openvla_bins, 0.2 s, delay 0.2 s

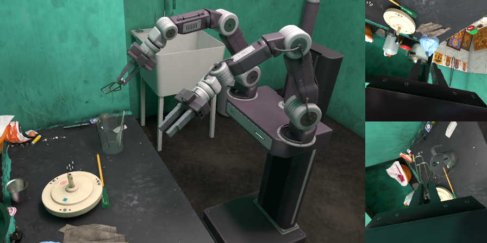R -234 -162 1289, -67 69 27, 73 57 37, 16. L -50 26 1038, -68 69 -23, 65 43 -63, 29. Camera 896, 3 -84 -54

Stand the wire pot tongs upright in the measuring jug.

126 133 135 106 147 122 0 128 128 128 128 128 128 68
